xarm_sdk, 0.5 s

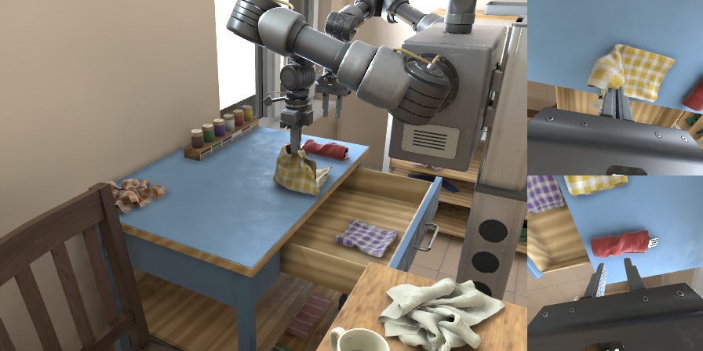R 434 -219 911, 0 0 -100, 100 0 0, 32. L 427 65 890, 0 0 -100, 0 -100 0, 2. Base. Camera -115 1179 1385, 46 -78 -43, -87 -50 -1
right.set_servo_cartesian([433.6, -218.9, 911.1, 179.8, -0.3, 90.1])
right.set_gripper_position(250)
left.set_servo_cartesian([426.5, 65.0, 890.2, -179.9, -0.2, 0.2])
left.set_gripper_position(18)
base.move(0.0, 0.0, 0.0)

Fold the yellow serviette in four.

right.set_servo_cartesian([433.2, -218.7, 911.2, 179.8, -0.3, 90.1])
left.set_servo_cartesian([427.5, 2.3, 859.9, -180.0, -0.2, 0.2])
left.set_gripper_position(0)
